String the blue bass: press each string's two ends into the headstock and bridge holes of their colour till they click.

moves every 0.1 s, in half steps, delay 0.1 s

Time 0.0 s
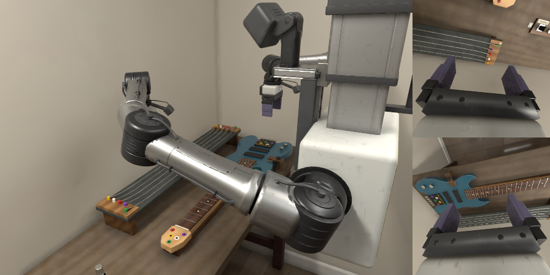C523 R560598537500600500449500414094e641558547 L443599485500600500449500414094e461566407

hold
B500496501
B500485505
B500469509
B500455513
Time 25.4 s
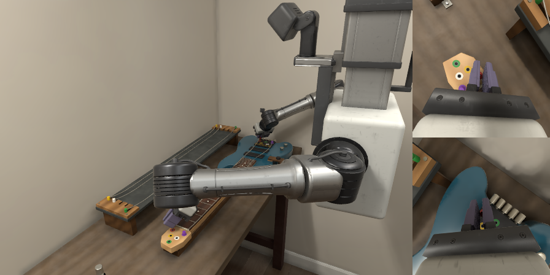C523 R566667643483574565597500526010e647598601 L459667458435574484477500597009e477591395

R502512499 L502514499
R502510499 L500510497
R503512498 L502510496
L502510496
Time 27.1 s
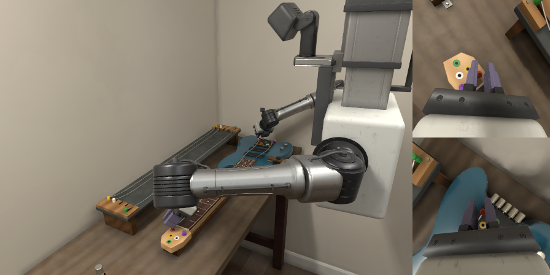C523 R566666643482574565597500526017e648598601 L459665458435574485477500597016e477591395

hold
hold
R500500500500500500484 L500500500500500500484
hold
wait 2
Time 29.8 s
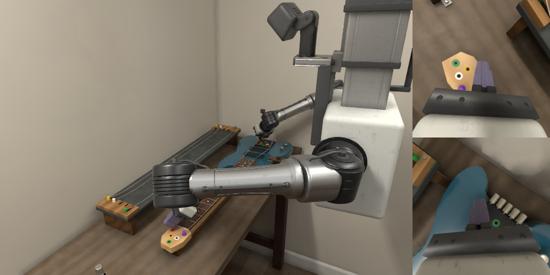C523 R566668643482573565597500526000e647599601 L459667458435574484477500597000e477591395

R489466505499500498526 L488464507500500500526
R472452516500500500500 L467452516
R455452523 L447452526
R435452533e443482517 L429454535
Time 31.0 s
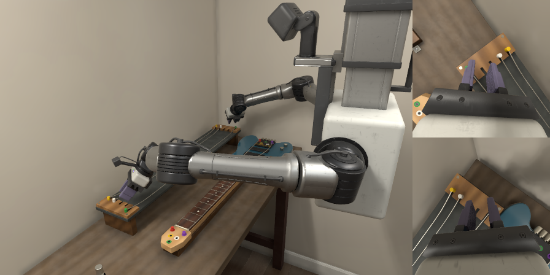C523 R527650663482575564597500526026e611593604 L417650478435575484477500597026e477586413

R429510535 L429512535
R452518523 L452518525
R473526514 L473524514
R490530507 L489528505
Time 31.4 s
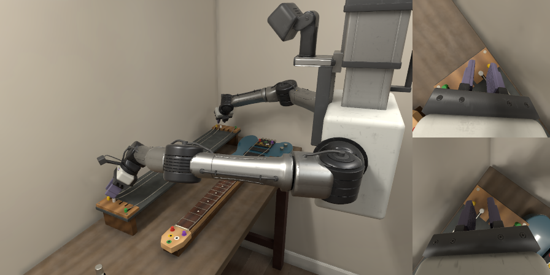C523 R514652669482575564597501526026e592596600 L404652485435575484477500597026e479594427

R497528502 L496530501
R500522500 L498522501
R500516500 L501516502
hold
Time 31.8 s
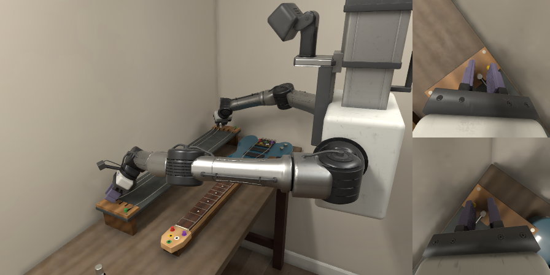C523 R513657670482574564597501526026e588600599 L403657485435574484477500597026e480598430

L500504500
hold
hold
R502500499500500500474 L500500500502500499474
hold
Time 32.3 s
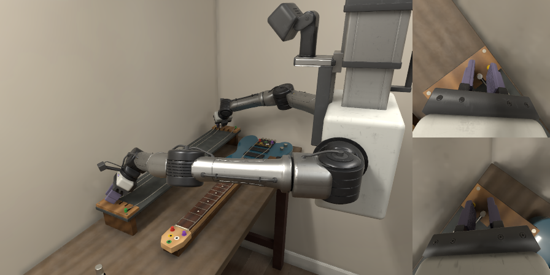C523 R513658670482574564597501526026e588600599 L403658485435574485477500597026e480599430

L500500500500500500500
hold
hold
hold
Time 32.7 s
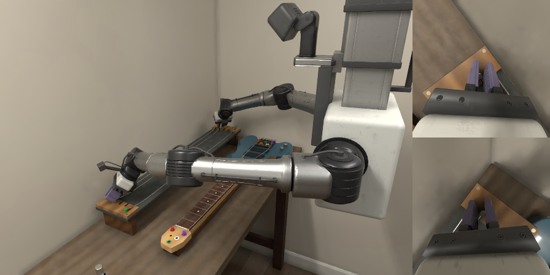C523 R513658669482574564597501526012e588600599 L403658485435574485477500597010e480599430

hold
hold
R500498500 L500498500e501492502
R500486500 L500486500
R500474500 L502472499
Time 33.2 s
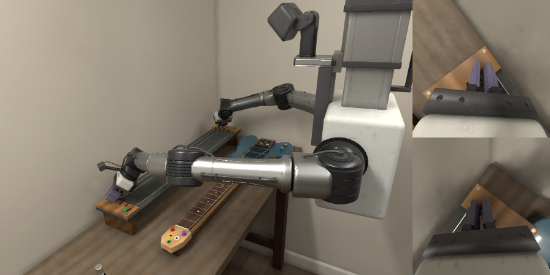C523 R513658669482574564597501526010e588600599 L403658485435575485477500597009e480598430

R509466496 L510466493
R521468487 L521468485
R544476475 L542476472
R563486461 L562486460
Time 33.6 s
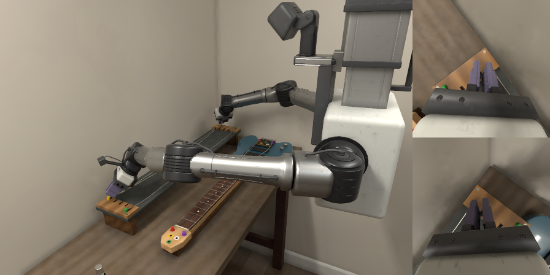C523 R515651668482574564596500526010e593596600 L405651484435574485477500597009e479593426

R581494451 L577494449e491462423
R587498446 L586500445e495466422
R590504444 L589504442e499472424
R592508443 L591510441e501482430
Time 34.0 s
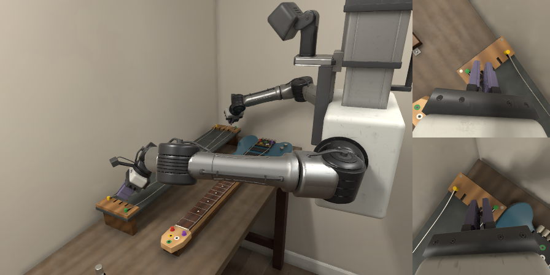C523 R530649659482574564596501526010e613593604 L420649475435574485477500597009e477585410

R594518442 L591518441e503492436
R594524442 L589524442e504498445
R595530443 L591528441
R595532443 L591532441
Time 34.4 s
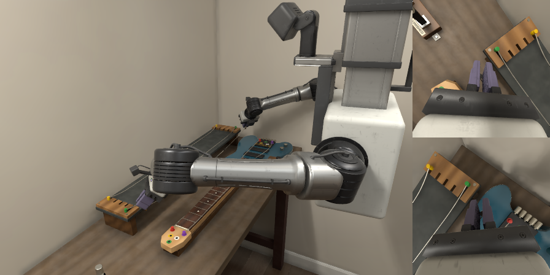C523 R549652647482574564596501526010e635595604 L439652463435574485477499597009e478583396

R592534443500500497500 L587534443
R585534447 L581534448
R567536459 L562534460
R546534471500500500500 L544534473
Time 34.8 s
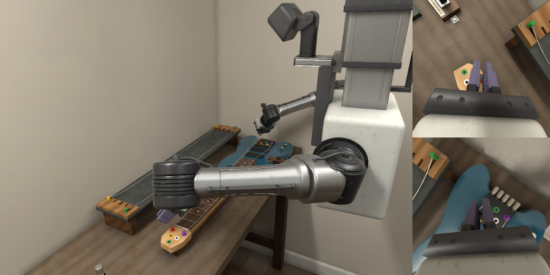C523 R568659635482574565596500526010e653598599 L457658451435574485477499597009e479586386

R522532486 L522532486
R509530496 L508530494
R503526500 L500526500e497510510
R500520500 L500522500
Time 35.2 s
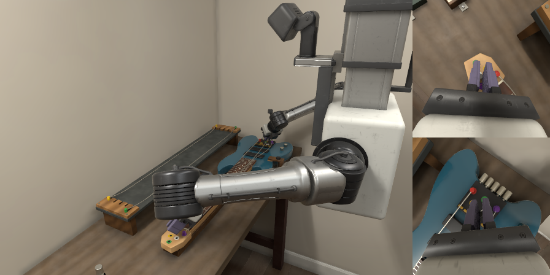C523 R574665631482574565596500526010e657599597 L463665447435574485477500597009e479590385

R500516500 L500516500
R500514500 L502514499e500518493
R502512499 L502512499e501524494
R503510498 Le500522490
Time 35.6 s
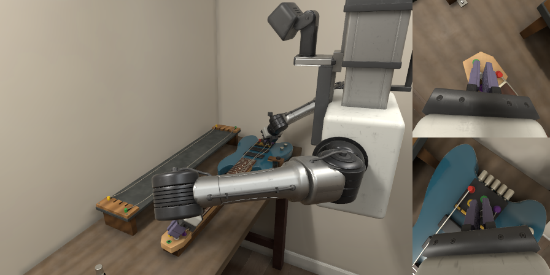C523 R574669631482574565596500526010e656598598 L463668447435574485477500597009e479592386

R503510498 L502508496
L502508496
hold
hold
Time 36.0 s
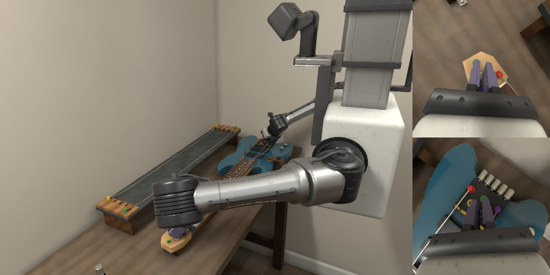C523 R574669631482574565596500526010e656599598 L463669447435574485477499597009e479595384

R502506499 L502504499
R500502500499500498510 L502502499499500498510
R500502500500500500507 L500502500499500498507
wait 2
R500498500 L500496500
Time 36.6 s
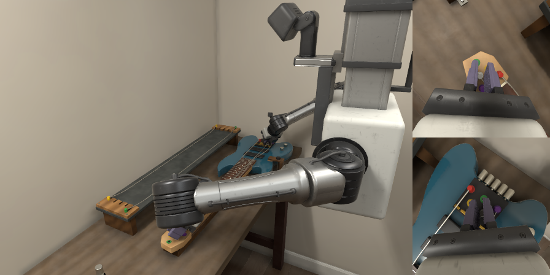C523 R574669631482574565596500526016e656599598 L463669447435575485477500597019e479595385

R502488499 L503486500
R503478498 L503478500
R500480497 L500480500
R497488500 L500488500
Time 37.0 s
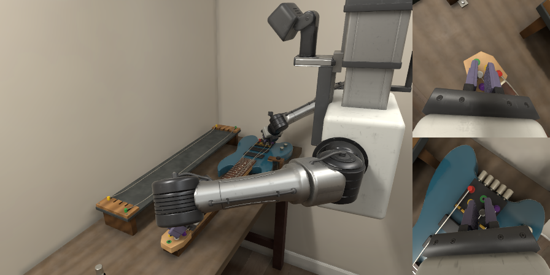C523 R575667631482574565596500526017e657599597 L464667447435575485477500597016e479593384

hold
R501498502 L500498500
R502500499500500500484 L500500500500500500484
R500500500
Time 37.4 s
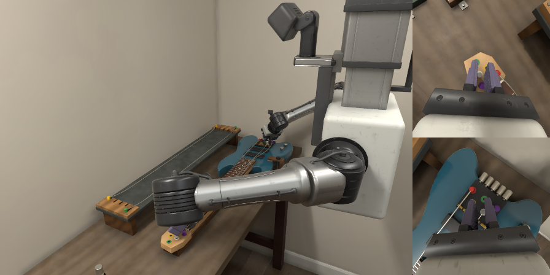C523 R575665631482574565596500526017e657598597 L464665447435575485477500597016e479593384

hold
hold
hold
hold
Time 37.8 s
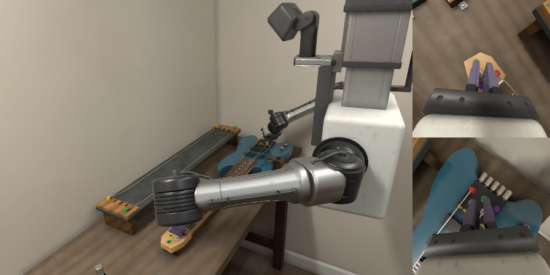C523 R575665631482574565596500526008e657598597 L464665447435575485477500597007e479593384

L500502500
R500506500 L500508500
R500514500 L500512500
R502516499 L500514500
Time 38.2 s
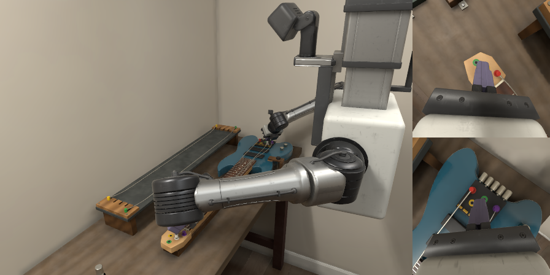C523 R575666631482574565596500526000e657598597 L464666447435575485477500597000e479593384

R502514496 L500514497
R506520495 L504518495
R508524494 L505522494
R509522496 L505524494
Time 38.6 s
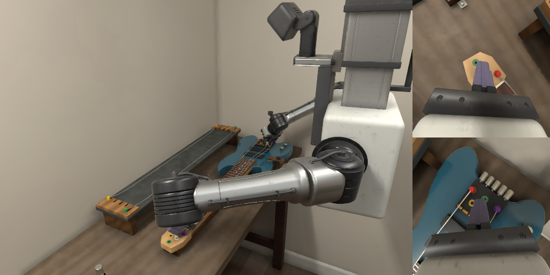C523 R574667631482573565596500527000e657598597 L464667448435574485477500597000e479594384

R511524495 L504522492
L504522492
hold
hold
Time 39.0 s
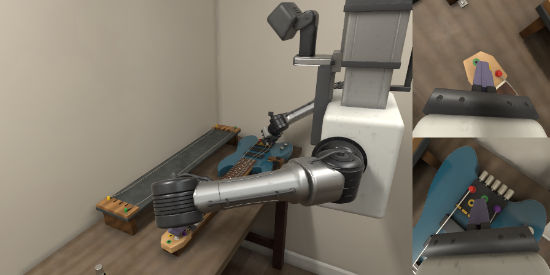C523 R574668631481573566596501527000e657598597 L464668447434574485477500597000e479595384

R505512496 L502510496
R502500499 L499498498
R498484501 L496482501
R492468506499500498526 L488466507500500500526
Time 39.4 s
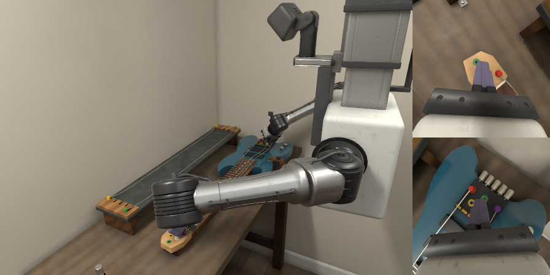C523 R574668631482573565596500526000e657599597 L464667447435574485477500597000e479594384

R471458518 L471458518
R455460530 L457460529
R434462541 L438464540
R421466551e424484525 L424466548e497490517
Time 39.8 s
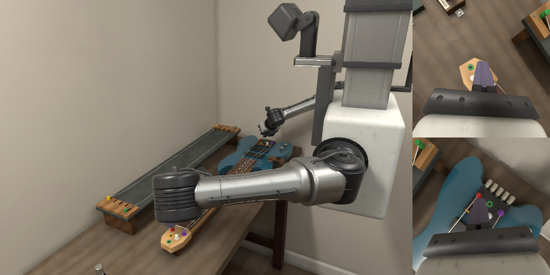C523 R569660634482574565596500527000e654598599 L459660451435575484477500597000e479590385

R411466555e412478525 L416466554e494480546
R410466556500500500500 L416468554
R413474554 L414470555
R413478554 L416478551
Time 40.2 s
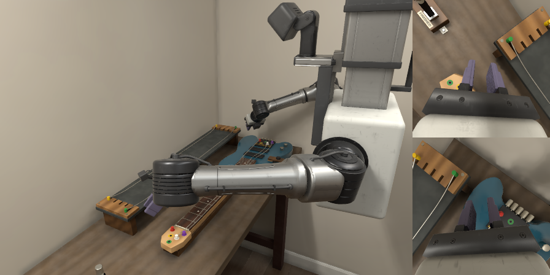C523 R552653645482574565596500526026e637594603 L442653461435575484477500597026e478586394

R415486553 L416488551
R416494554 L416494554
R417500553 L417500553e500518572
R417504553 L417502553e505518578
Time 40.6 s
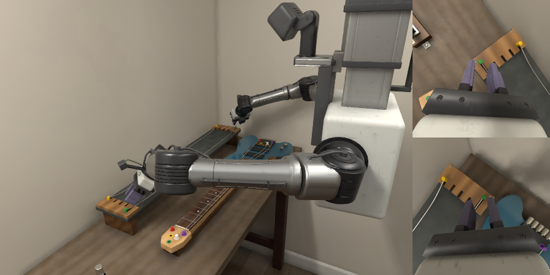C523 R534650656483574565596500526026e617593605 L424650472435575484477500597026e477588406

R416504551 L416502551
R419506549 L419504552
R430506544 L429506545
R443512537500500500500 L443514537
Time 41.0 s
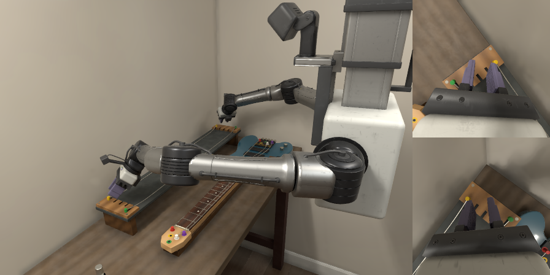C523 R516650667483574565596500526026e595595601 L406650483435575484477500597026e479593424

R463520524 L462520523
R479528513 L479526513
R495530506 L494528505
R498526501 L500528503
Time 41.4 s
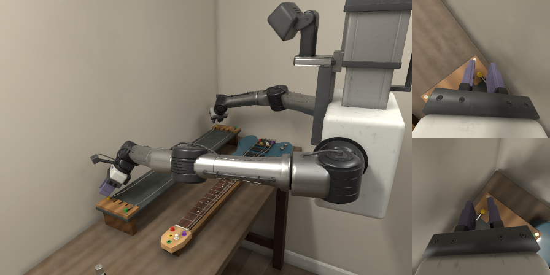C523 R507653673482574564596500526026e579601595 L397653488435575484477500597026e483601438

R501520502 L500520500
R500514500 L500516500
hold
R500504500
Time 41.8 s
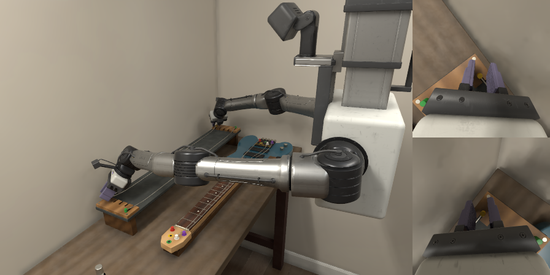C523 R507657673482574565596500526026e577604594 L397657489435575485477500597026e484604440

R500502500 L500500500
hold
R500500500500500500474 L500500500500500500474
L500500500
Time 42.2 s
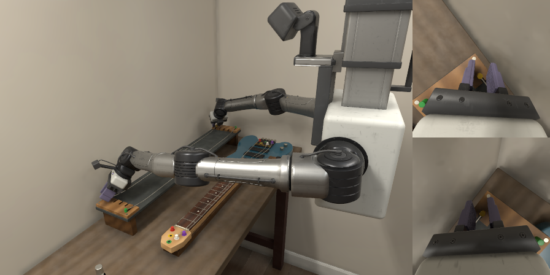C523 R507658673482574565596500526026e577604594 L397658489435574485477500597026e484604440

R500500500
hold
hold
hold
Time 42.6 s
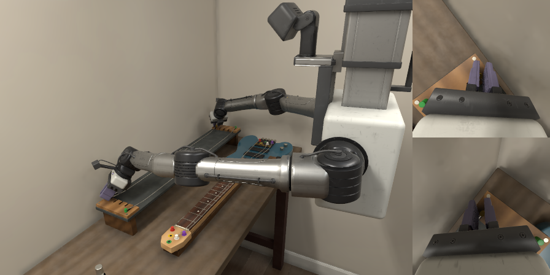C523 R507658673482574565596500526011e577604594 L397658489435574485477500597010e484604440

hold
hold
R500498500 L500498500
R500486500 L500486500
R502472499e508474507 L502472499
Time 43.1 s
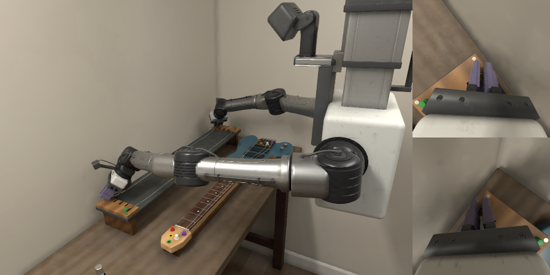C523 R507658673482574565596500526010e578604594 L397657489435574485477500597009e484604440

R509464496 L508464494
R522466489 L519468486
R546478474 L542478472e476452426
R563486461 L562488460
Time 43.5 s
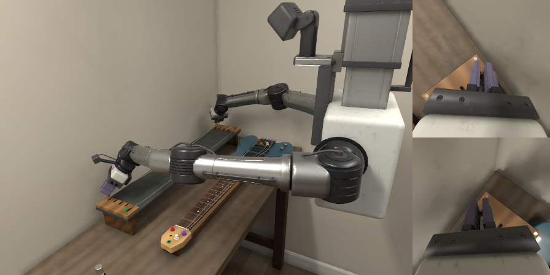C523 R509651672482574565596500526010e583598597 L399651488435574485477500597009e481599434

R579494449 L578494448
R586498445 L587500443
R590500444 L591500441e493470409
R590502444 L591504441e498472420
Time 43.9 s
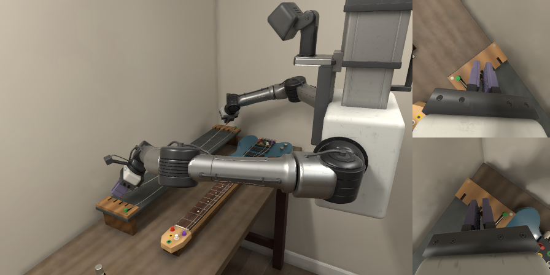C523 R524649662482574565596500526010e605592603 L414649478435574485477500597009e477590414

R590508444 L591510441e501480427
R590518444 L592518440e503490433
R591528446 L592526440
R590536447 L591534441
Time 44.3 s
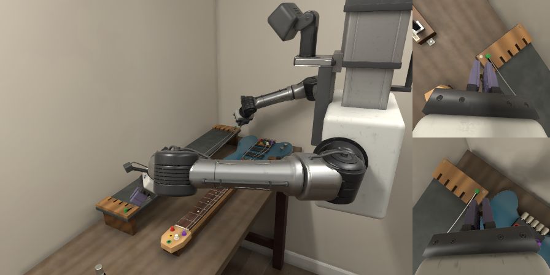C523 R543651650482574565596500526010e627593604 L433651466435574485477500597009e477586399

R587538446 L589540442
R579538449 L583540447
R563538461 L565540457
R546538474 L546538471
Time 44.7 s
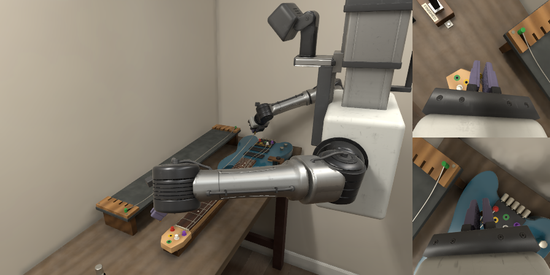C523 R561658639482574565596500527010e645597601 L452658455435574485477500597009e478589388

R523534488 L524534485
R508530494 L508530494
R502526499 L502528499
R500522500 L500522500e498504507
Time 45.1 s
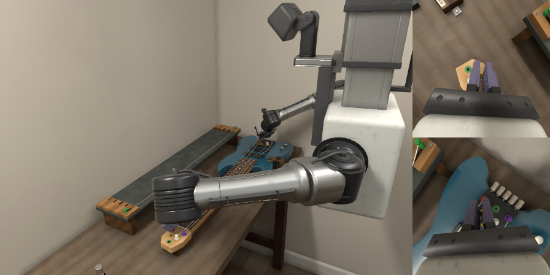C523 R567665635482574564596500526010e649598600 L458665450435574485477500597009e479593386

R500516500 L500516500
R500512500 L500512500
R503512500 L500512497
R504510499 L500512497
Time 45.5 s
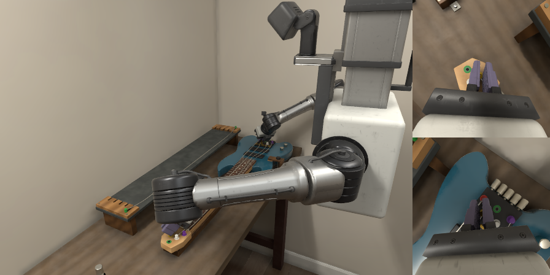C523 R567669635482574565596500526010e648598601 L458668451435574485477500597009e478594387

hold
hold
hold
R502506499 L500506497
R500502500500500500510 L500502500500500500510
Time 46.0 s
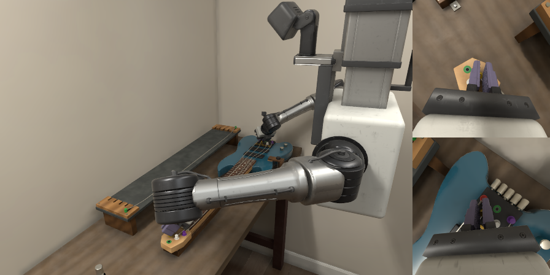C523 R567669635482574565596500526010e648598601 L458669451435574485477500597009e478594387

R500502500500500500507 L500500500500500500507
hold
hold
R500498500 L500498500
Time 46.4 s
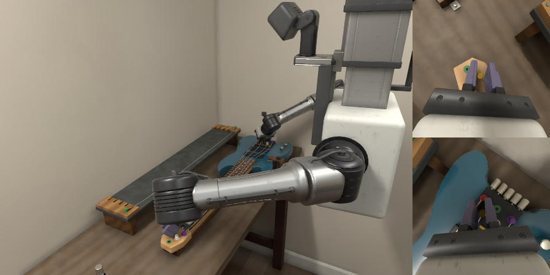C523 R567669635482574565596500526020e648598601 L458669451435574485477500597017e478594387

R500486500 L500488500
R502478499 L502480499
R500480500 L502480499
R500488500 L502490499
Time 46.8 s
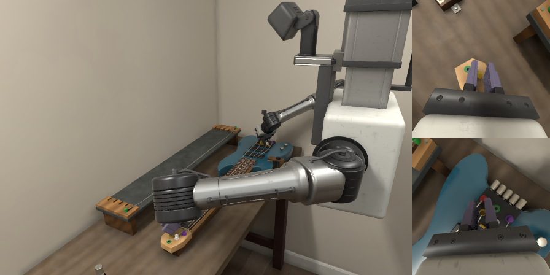C523 R567666635482574565596500526017e649598600 L458666450435574485477500597016e478593386

L500496500
hold
R500500500500500500484 L498500501500500500484
hold
hold
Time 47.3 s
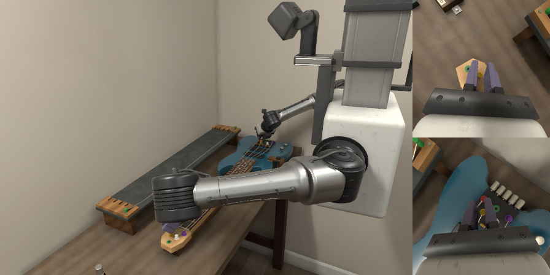C523 R567665635482574565596500526017e649598600 L458665450435574485477500597016e479592386

hold
hold
hold
R500502500
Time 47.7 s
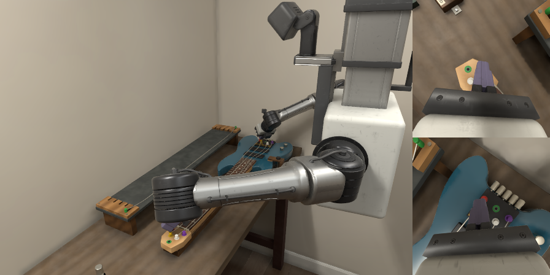C523 R567665635482574565596500526000e649598600 L458665450435574485477500597000e479592386

R500508500 L500506500
R500514500 L500512500
R502514499 L502516499
R504518495 L505514496
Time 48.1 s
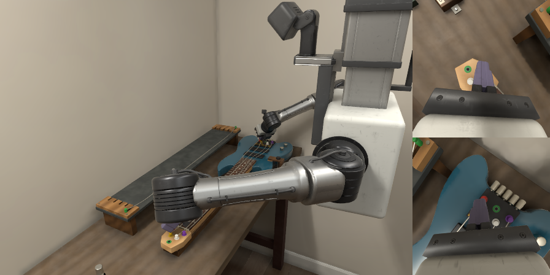C523 R567666636482574565596500526000e649598600 L458666451435574485477500597000e479593386

R505522494 L505520494
R508524494 L507524492
R511528495 L509526491
R511524495 L509526491
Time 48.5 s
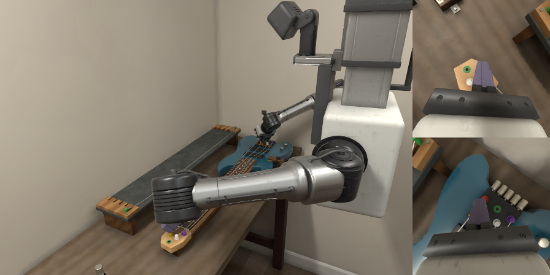C523 R567667635482574565596501526000e649598600 L458667451434574485477499597000e478594386

R511524495
hold
hold
R506512498 L504510495
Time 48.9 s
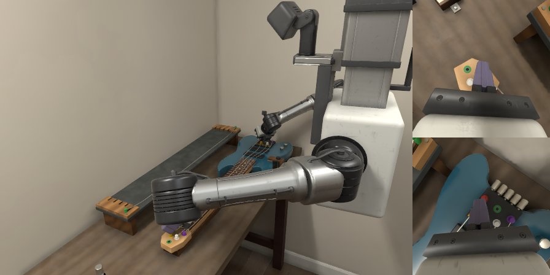C523 R567668635481573566596501526000e649598600 L458667451434573485477499597000e478594386

R503500500 L502498499
R500484503 L498484501
R493468508499500498526 L491468504499500498526
R477458519 L472458513
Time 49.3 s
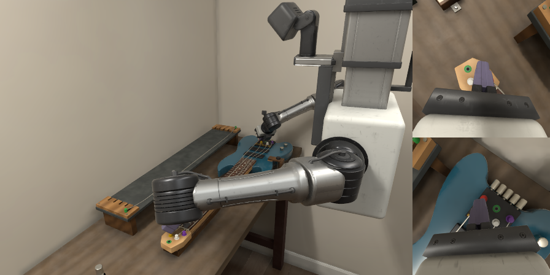C523 R567667635482574565596500526000e649598600 L458667451435574485477500597000e478594386

R464458532 L454456521
R449458545 L435460530
R437460556e439482515 L420460536503500500500e498476528
R429462562 L413462541
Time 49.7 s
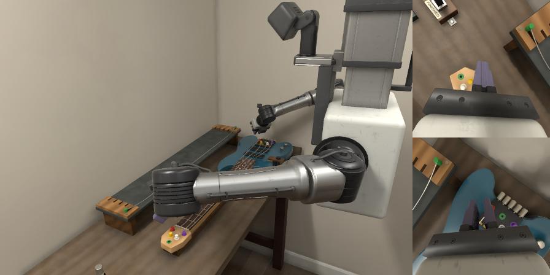C523 R560658641482574564596500526018e644597602 L450658454435575484477501597000e478589388

R428464565 L411466541
R432476562 L413476541
R433486561 L415486540
R441498551 L429498535
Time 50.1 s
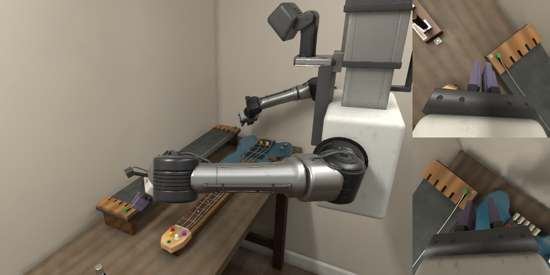C523 R545651655482574564596500526026e629593604 L431651463435575485477499597012e478586396

R452510540 L444508526
R472520526 L466520515
R487526512 L481526509
R496526505 L495526504
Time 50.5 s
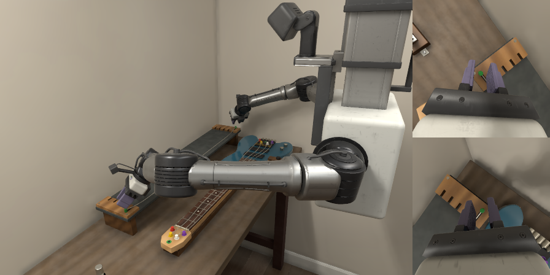C523 R535652664482574564596500526026e616593605 L419652468435575485477499597026e477589404

R501526502 L500526500e499510508
R500520500 L500520500e500502507
R499514498e493498500 L500514500e501500504
Re497498500 Le500504500
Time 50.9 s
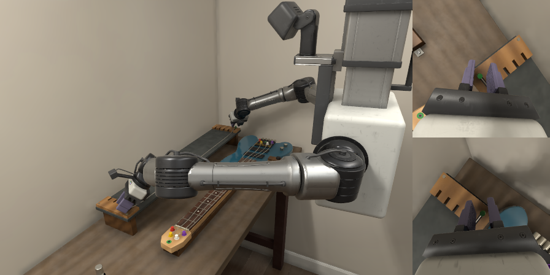C523 R535657664482574565596500527026e614595604 L418657469435575485477499597026e477591406

R500500500 L500500500
hold
hold
R500500500500500500474 L500500500500500500474
